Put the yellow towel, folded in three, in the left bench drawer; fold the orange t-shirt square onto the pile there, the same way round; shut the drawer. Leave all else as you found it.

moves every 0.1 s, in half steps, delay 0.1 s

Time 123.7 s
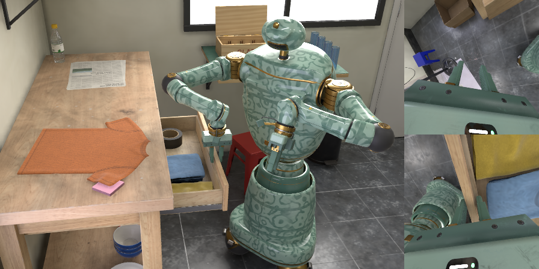C530 R512729605501600500401501485024e469670662 L558701553474593472543536583034e639664542

R444498491 L500476532510484495500
R444498491 L500476532510482495500
R444498491 L499478534510482495500
R444498491 L499478534510484497500
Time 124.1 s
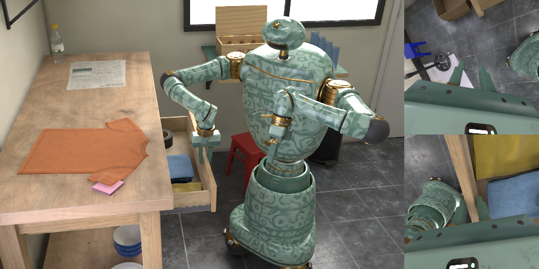C530 R501729604500600500401501485024e467669666 L558697560481595477534529590035e634657542

R446498492 L499480534510484497500
R448498491 L500480532510484495500
R450500491 L500482532510484495500
R452500492 L500484530510484497500
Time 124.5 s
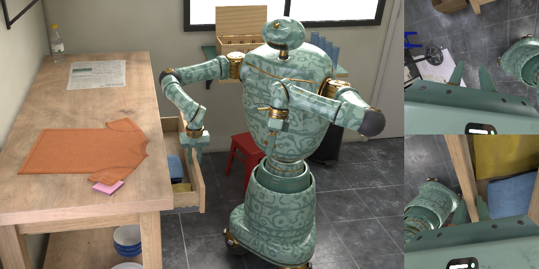C530 R491729602500600500401500485024e465668669 L558693567486597481524522595035e629650542

R454498493 L498486529510486497500
R458498494 L497488527510488497500
R460498493 L497490527510488497500
R464498494 L498492525509488499500
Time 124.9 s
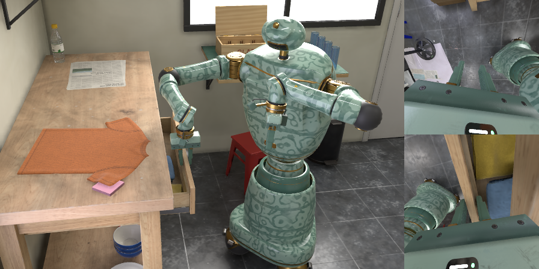C530 R482729601500600500401500485024e465667670 L558690572490599487515515598035e626645543

R468500495 L497494522508490501500
R472500497 L493496519508490501500
R478500497 L489496519508488503500
R480498497 L488496521508488507500
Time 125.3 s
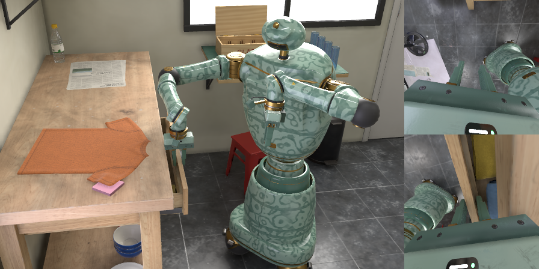C530 R476729600500600500401500485024e465667670 L557689577491599492507509599035e623643544

R486498497 L487496521508488509500
R490498499 L487498519506488508500
L485498518506488508500
R498498499500500500503 L486496516506488508500
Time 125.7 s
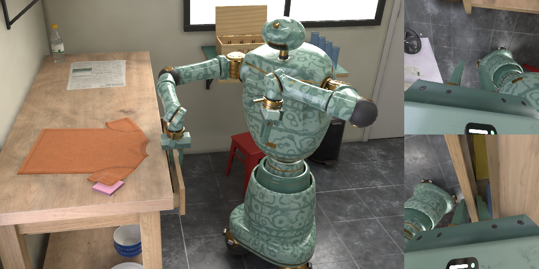C530 R474729599500600500401500485024e465666670 L554689581486599495497504600035e622643544

R502496501 L487496513504490508500
R504494501 L490498511502492507500
R504490501 L492498510502494507500
R503482503 L496498507501496504500
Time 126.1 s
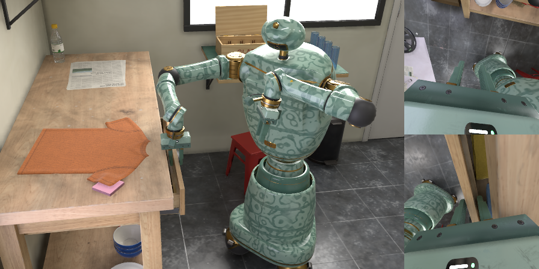C530 R474729599500600500401500485027e465666670 L551688583481598497490502600035e621643544

R503472503 L499498504501498503500
R502462505
R502454505e498482506 L500500500
R502448505
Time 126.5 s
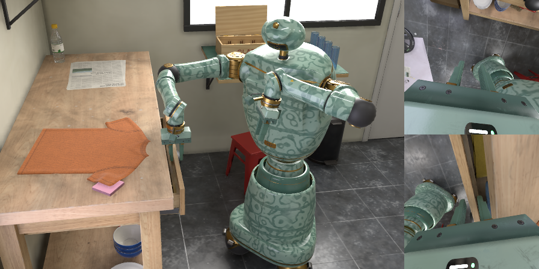C530 R474722600500600500401500485027e464663671 L551688584479598497489501599035e621643544

R502444505
R502440505500500500503
R502442505
R501446504 L502498501
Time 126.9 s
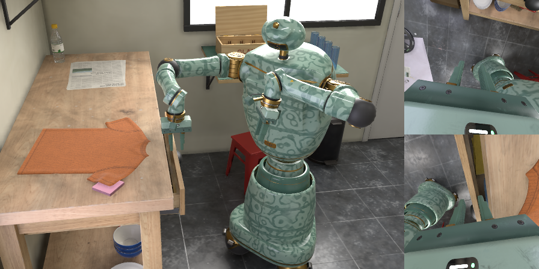C530 R475711601500600500401500485030e464658672 L550688584479598497489501599035e621643544

R501452504
R501458503
R501470503
R501482503
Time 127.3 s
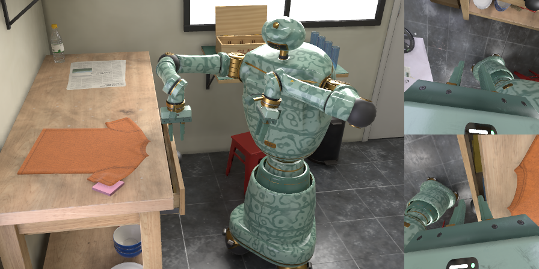C530 R474701601500600500401500485030e464652672 L551688584479598497489501599035e621643544

R501490503
hold
hold
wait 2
B502498500
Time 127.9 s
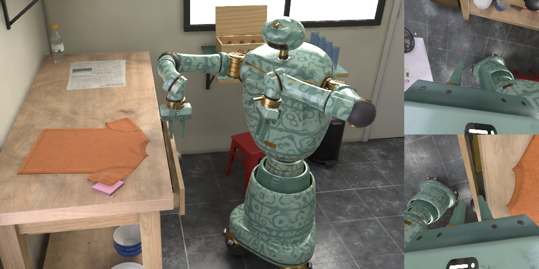C530 R475700601500600500401500485030e465650673 L551688584479598497489501599035e621643544

B504496499
B506493498
B508491497
B510488497
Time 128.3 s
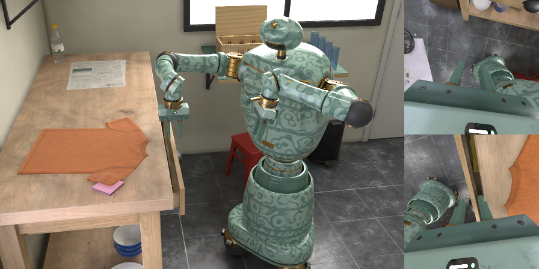C530 R472700602500600500401500485030e462650673 L548688584479598497489501599035e618643544

B512486497
B514484496
B515483495
B517481495
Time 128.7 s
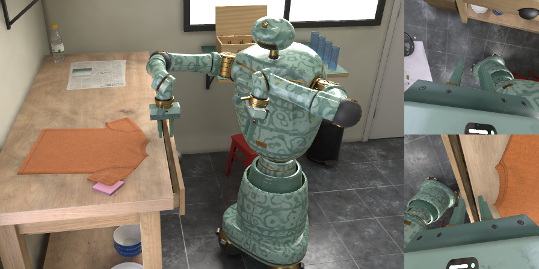C530 R463700603500600500401500486030e455650674 L539688584479598497490501600035e610643544

B518479494
B519477494
B520476494
B522475493
